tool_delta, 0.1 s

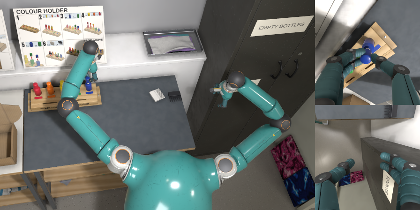R 444 1304 933, -6 97 25, -19 -25 95, 53, tips 0 -36 145, 12 34 147, -12 34 147. L -210 1398 1074, -11 99 0, 79 9 -61, 10, tips 0 13 144, 12 -12 146, -12 -15 146. Base. Camera 1526, 9 83 55, 99 -11 0

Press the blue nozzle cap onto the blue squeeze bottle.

R500500500500500500501t500501500i500500500m500500500 L500501507500500500490t500475486i500519492m500523490 B500500500
